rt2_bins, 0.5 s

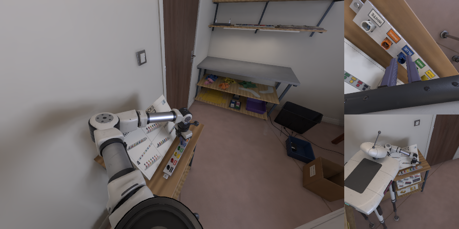R 673 -199 51, 0 -1 -100, -96 -29 0, 19. Base. Camera 251 -21 681, 72 -19 -66, -25 -97 0

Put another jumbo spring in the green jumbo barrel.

0 130 139 180 128 129 133 210 128 128 128
